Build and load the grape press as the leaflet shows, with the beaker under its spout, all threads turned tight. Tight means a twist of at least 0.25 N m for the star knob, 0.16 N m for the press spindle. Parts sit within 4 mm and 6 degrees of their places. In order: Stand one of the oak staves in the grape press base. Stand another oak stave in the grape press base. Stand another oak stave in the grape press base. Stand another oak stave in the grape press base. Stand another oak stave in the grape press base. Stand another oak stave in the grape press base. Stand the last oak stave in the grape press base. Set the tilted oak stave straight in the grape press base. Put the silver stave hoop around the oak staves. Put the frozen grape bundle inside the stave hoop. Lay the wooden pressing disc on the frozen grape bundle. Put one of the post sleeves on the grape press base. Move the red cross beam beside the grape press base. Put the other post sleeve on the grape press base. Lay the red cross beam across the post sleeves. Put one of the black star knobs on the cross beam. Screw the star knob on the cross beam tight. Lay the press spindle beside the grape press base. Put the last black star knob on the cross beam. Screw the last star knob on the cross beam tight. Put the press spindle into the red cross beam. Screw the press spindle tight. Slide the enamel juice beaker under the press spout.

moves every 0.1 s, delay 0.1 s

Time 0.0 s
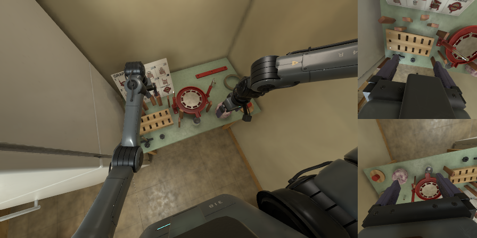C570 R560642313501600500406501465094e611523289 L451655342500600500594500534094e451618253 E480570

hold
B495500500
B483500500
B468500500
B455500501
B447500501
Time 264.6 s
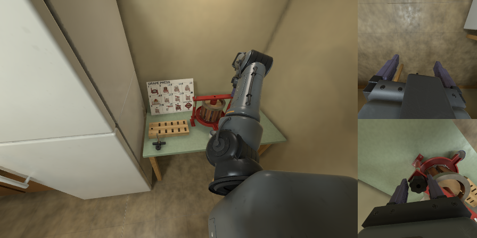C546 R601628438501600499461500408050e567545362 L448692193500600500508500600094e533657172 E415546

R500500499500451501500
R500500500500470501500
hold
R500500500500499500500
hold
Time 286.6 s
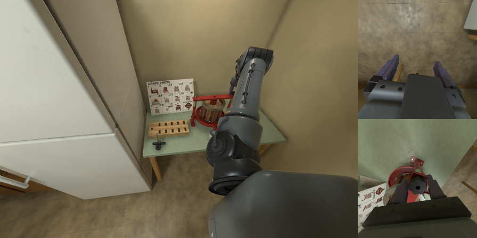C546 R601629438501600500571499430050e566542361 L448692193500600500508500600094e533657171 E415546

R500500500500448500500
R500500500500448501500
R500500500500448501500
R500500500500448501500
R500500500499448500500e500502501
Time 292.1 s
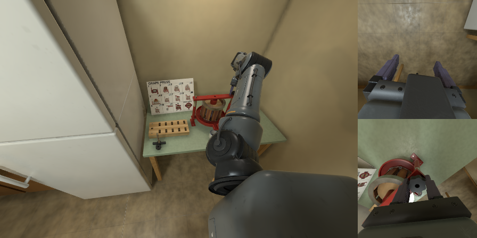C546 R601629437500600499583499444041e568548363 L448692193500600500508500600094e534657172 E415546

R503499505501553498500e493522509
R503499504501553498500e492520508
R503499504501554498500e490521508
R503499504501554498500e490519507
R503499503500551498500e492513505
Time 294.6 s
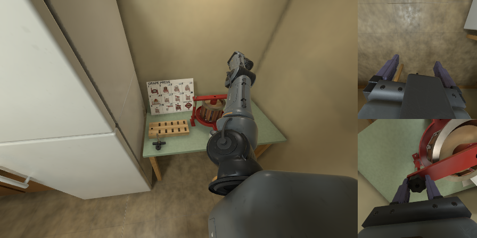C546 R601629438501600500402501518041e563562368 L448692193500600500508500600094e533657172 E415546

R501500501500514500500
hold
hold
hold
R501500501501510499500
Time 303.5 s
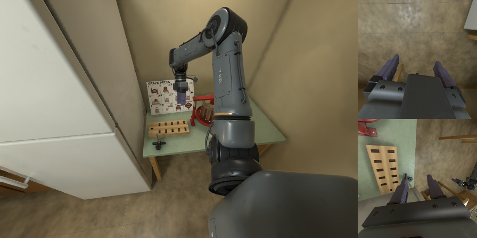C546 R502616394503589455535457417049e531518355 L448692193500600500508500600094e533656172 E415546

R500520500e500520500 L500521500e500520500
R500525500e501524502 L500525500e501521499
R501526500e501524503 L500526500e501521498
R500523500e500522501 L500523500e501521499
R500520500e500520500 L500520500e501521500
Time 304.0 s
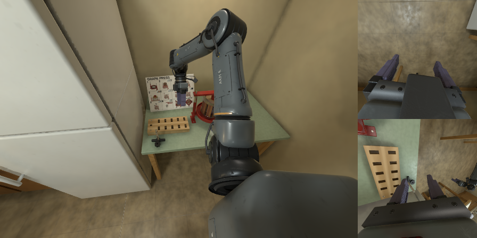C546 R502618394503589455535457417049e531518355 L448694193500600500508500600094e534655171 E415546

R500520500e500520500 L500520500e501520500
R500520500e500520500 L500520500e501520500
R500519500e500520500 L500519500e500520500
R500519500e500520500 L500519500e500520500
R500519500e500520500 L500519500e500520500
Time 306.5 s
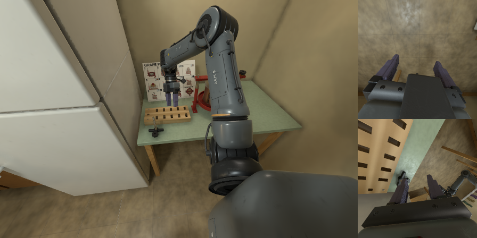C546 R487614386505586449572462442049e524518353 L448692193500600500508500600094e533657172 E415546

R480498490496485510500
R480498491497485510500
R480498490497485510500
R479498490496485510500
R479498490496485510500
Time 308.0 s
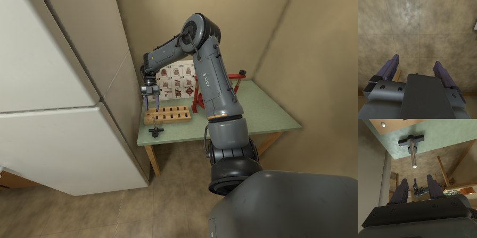C546 R461611374505579439600499507049e514522354 L448692193500600500508500600094e533657172 E415546

hold
hold
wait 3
R500513500
R500526499
R501532499499500500500
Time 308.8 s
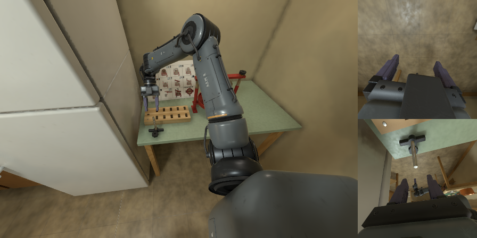C546 R460613373505579439600499508049e513523355 L448692193500600500508500600094e533657172 E415546

R500531499
R500531500
R500531500
R501532499
R500532499
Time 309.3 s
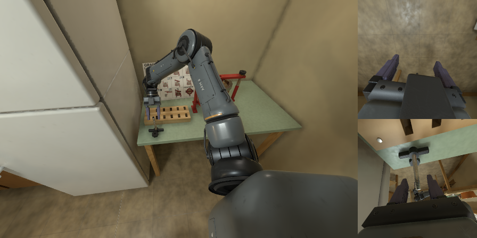C546 R461631373506578438600499508049e510532360 L448692193500600500508500600094e533657172 E415546

R500530500
R500527500
R500520500
R500512500
R500505500
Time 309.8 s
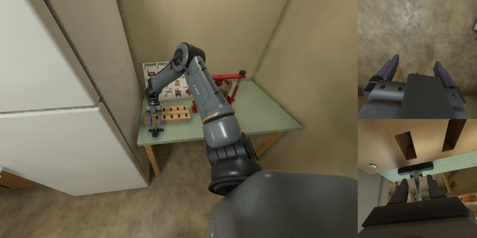C546 R461646373506578438600499508049e507541363 L448692193500600500508500600094e533657172 E415546

hold
hold
R500500500500500501460
R500500500500500501460
R500500500500500500460
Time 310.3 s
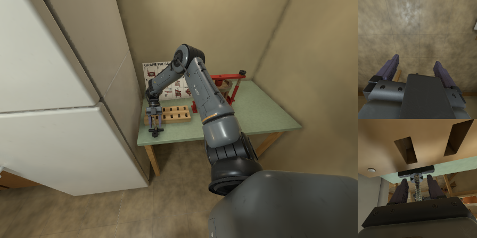C546 R461647373505579438600500508049e507542363 L448692193500600500508500600094e533657172 E415546

R500500500500500500460
R499500500500500500470
hold
R500500500
hold
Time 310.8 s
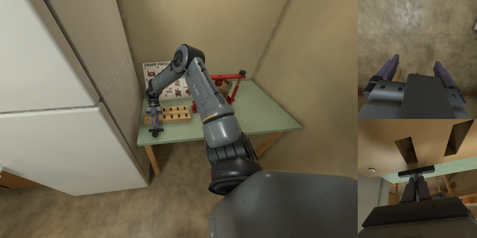C546 R461647373505579438600500508013e507542363 L448692193500600500508500600094e533657172 E415546

R500497500
R502481499501500499500
R504466497503501497500
R511468493506503493500
R520479489509504490500
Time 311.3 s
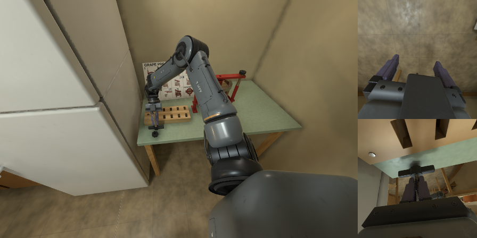C546 R462638372506581441600497506013e509535361 L448692193500600500508500600094e533657172 E415546

R524492486512505488500
R525501486513506488500
R524505487512506488500
R523506487512506489500
R524507488513506489500e502489492
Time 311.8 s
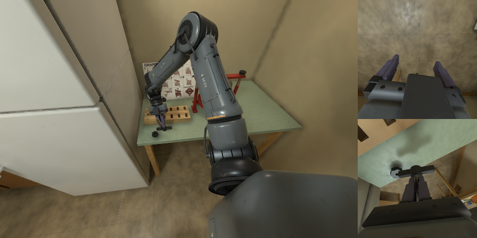C546 R475636365519589459597476493013e511521352 L448692193500600500508500600094e533657172 E415546

R524506488514506490500e506493496
R524506490514506490500e507496499
R523506492514506490500e506499501
R523506495514506491500e505502503
R523506497514506491500e504504504
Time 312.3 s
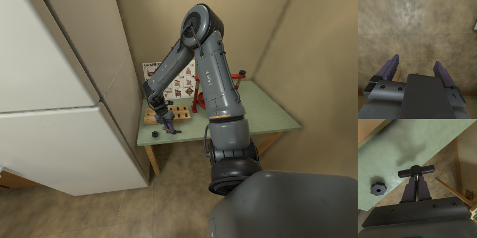C546 R488640359533593481589463473013e514517351 L448692193500600500508500600094e533657172 E415546

R523506499514507491500e503506506
R524505501515507492500e502508507
R523505504515506492500e501509508
R523506506515506492500
R523505508515506493500
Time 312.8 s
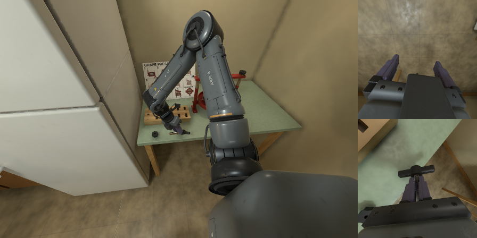C546 R503643360547588504577461450013e515521354 L448692193500600500508500600094e533657172 E415546

R523505510516505494500
R523505513516505494500
R523504515516506494500
R523504517517506494500
R523505518517505494500
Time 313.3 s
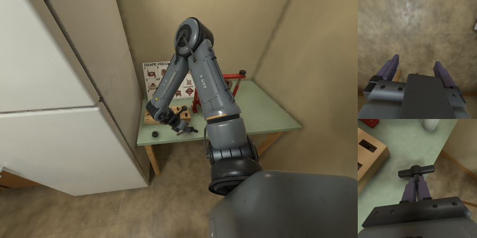C546 R514646367557579522568470433013e509524354 L448692193500600500508500600094e533657172 E415546

R523504519517504495500
R523504519517504496500
R523504519517504496500
R522504519517504496500e481519502
R519503517515503497500
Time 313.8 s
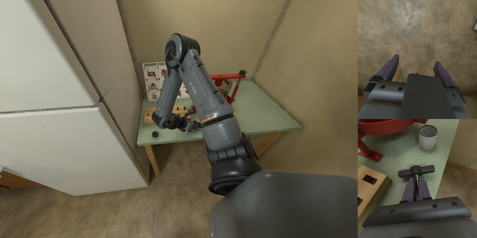C546 R527649377565564540560489421013e501532356 L448692193500600500508500600094e533657172 E415546

R516504513513502497500
R510509508508502498500
R504512503
R501508500
hold
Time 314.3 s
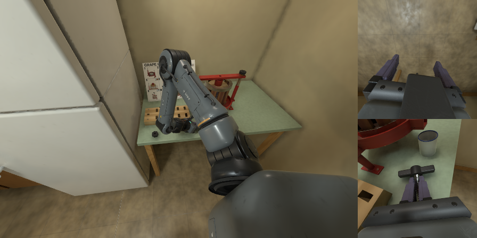C546 R533653382569555547557499418013e494543358 L448692193500600500508500600094e533657172 E415546

hold
hold
R500501500500500500537
hold
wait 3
R500500500
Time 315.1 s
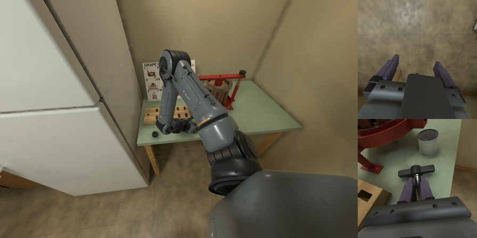C546 R533653382569555547557499418027e494543358 L448692193500600500508500600094e533657172 E415546

hold
hold
R500497500
R500485500
R500474500500500500514
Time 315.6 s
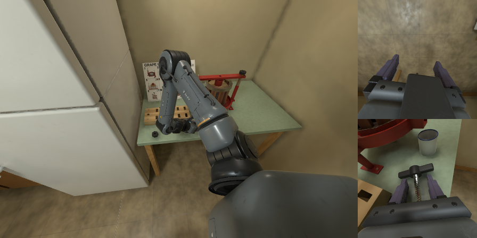C546 R533653382569555547557499418050e494543358 L448692193500600500508500600094e533657172 E415546

R500480500
hold
R500499500
hold
hold
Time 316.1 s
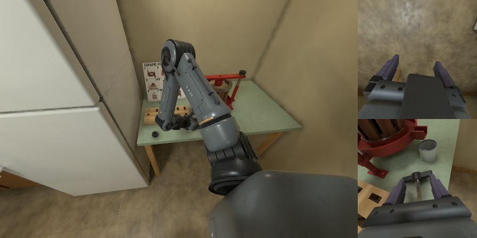C546 R533645382569555547557499418064e497536356 L448692193500600500508500600094e533657172 E415546

R500501500
R500507500
R500511500
R500508500
R500503500
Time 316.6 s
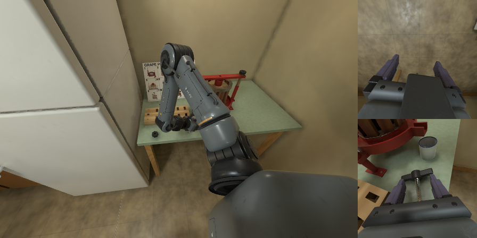C546 R533648382569555547557499418064e496538357 L448692193500600500508500600094e533657172 E415546

hold
hold
hold
R500497500e497496498 L500497500e500496500
R500491500e497490498 L500491500e500490500
R500485500e499485500 L500485500e500484500
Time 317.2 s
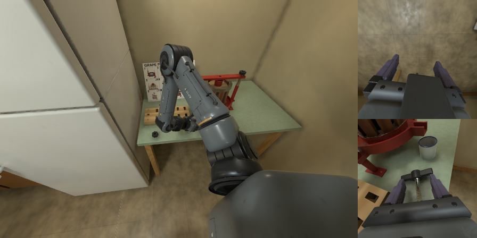C546 R532649382569555547557499418064e496539357 L448692193500600500508500600094e533657172 E415546

R500480500e501480500 L500480500e500481500
R500475500e502475499 L500475500e499480501
R500475500e501475499 L500475500e499480501
R500478500e500479500 L500479500e500480500
R500480500e500481500 L500481500e500480500
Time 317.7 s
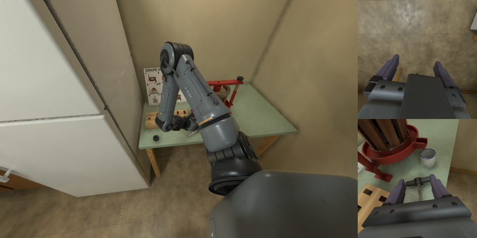C546 R532647382569555547557500418064e496538357 L448690193500600500508500600094e533658172 E415546

R500480500e500480500 L500480500e500480500
R500480500e500480500 L500479500e500480500
R500480500e500480500 L500479500e500480500
R500480500e500480500 L500480500e500480500
R500480500e499480500 L500481500e500480500
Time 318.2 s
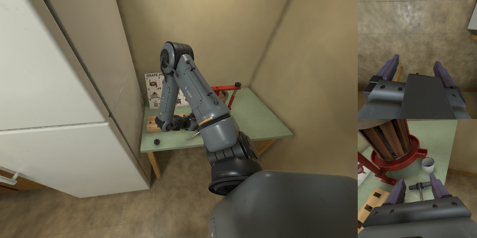C546 R532647382569555547557499418064e496538357 L448690193500600500508500600094e533658172 E415546

R500481500e499481500 L500481500e500480500
R500481500e500481500 L500481500e500480500
R500480500e500481500 L500480500e500480500
R500480500e500480500 L500480500e500480500
R500482500e499482501 L500482500e500480499
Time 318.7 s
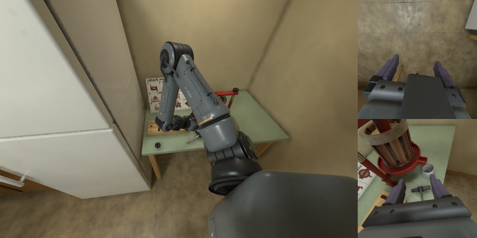C546 R532647382569555547557499418064e496538357 L448690193500600500508500600094e533658172 E415546

R500487500e497487502 L500487500e501480498
R500493500e498493502 L500493500e501487498
hold
hold
hold
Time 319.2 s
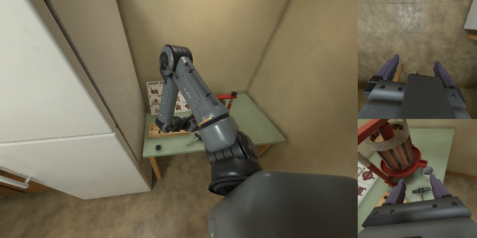C546 R532649382569555547557499418064e495539357 L448692193500600500508500600094e533657171 E415546

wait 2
B501504500
B507515500
B514529501
B518539501
B519543501
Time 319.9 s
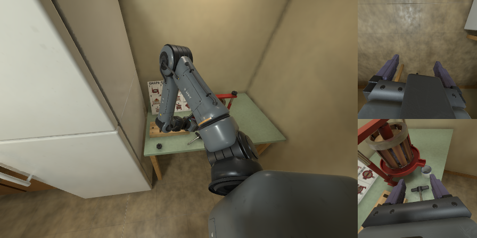C546 R533649383569555548557500418064e495539357 L449692194500600500507500600094e533657171 E414546

B518538500
B513526500
B505511500
hold
hold
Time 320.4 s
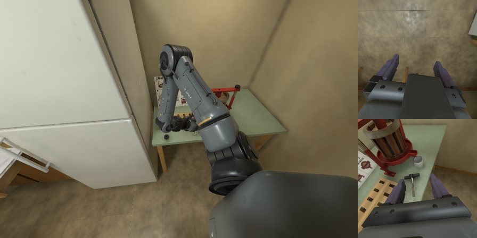C546 R532649382569555547557499418064e496539358 L448692193500600500508500600094e534657172 E415546

hold
hold
hold
hold
hold
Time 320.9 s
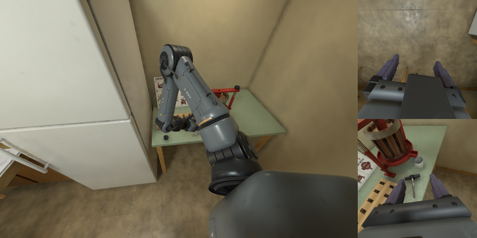C546 R532649382569555547557499418064e495539357 L448692193500600500508500600094e533657172 E415546

R500500500
hold
R499501500499500500500
R491506501496498502500
R483511501492496504500
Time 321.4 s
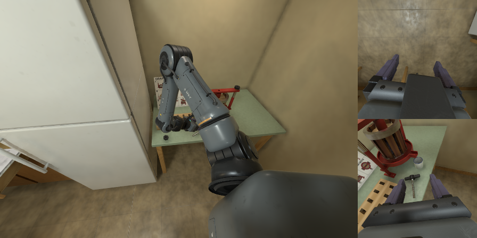C546 R532649382569555547557499418064e496539357 L448692193500600500508500600094e533657171 E415546

R477516502488495506500
R473519503486493507500
R471519502485492507500
R471519502486492507500
R471520502486492508500e509500504
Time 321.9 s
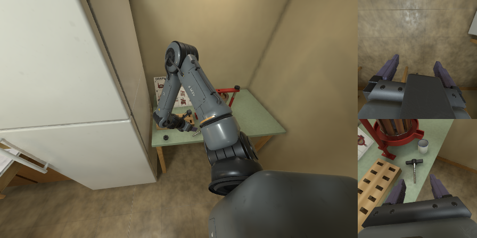C546 R520658383558571540566488426064e501538359 L448692193500600500508500600094e533657171 E415546

R470520502486491508500
R470519502487491509500
R471518502488491509500
R471518502488490509500
R470519502488490510500
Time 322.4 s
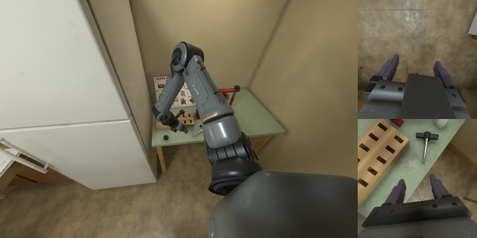C546 R504669384540587527579482442064e506540362 L448692193500600500508500600094e533657171 E415546

R470519501489490510500
R470518501489490510500e506511506
R470518501490490510500
R471517502491489511500
R472516502491490511500
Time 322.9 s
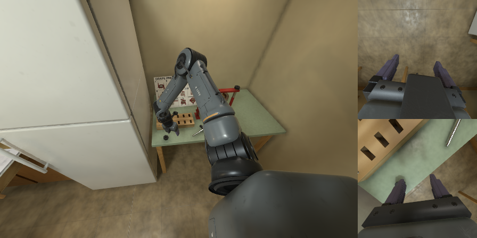C546 R487679385520597513592487462064e510546366 L448692193500600500508500600094e533657171 E415546

R474515502492491510500
R479512501494492508500
R485509500496494506500
R491505500498497504500
R496503500499499502500
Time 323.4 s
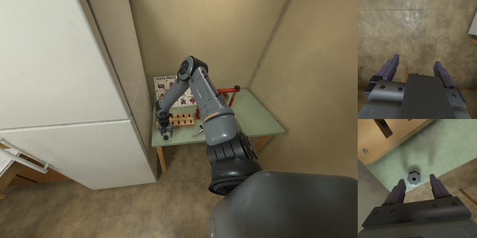C546 R474686386503600502598498479064e513554369 L448692193500600500508500600094e533657171 E415546

R496501501499499501500
R497501501499499501500
hold
hold
hold
